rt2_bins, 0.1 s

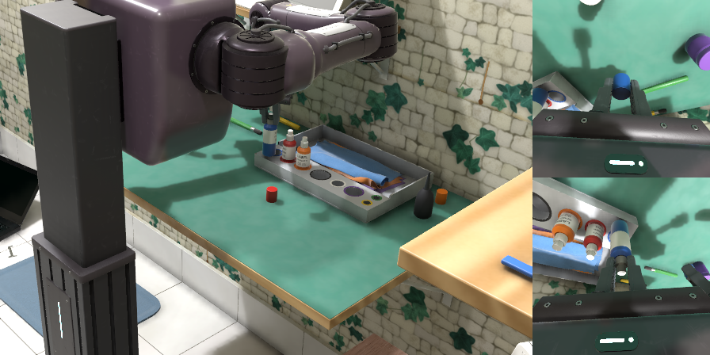R 478 120 138, 32 18 -93, -49 87 0, 16. L 493 301 93, 22 -13 -97, 51 86 0, 24. Base. Camera -694 -990 852, 64 61 -48, 71 -71 5

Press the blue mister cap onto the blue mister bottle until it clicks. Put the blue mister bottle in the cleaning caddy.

0 135 130 128 128 128 128 254 128 128 128 128 128 128 254 128 128 128
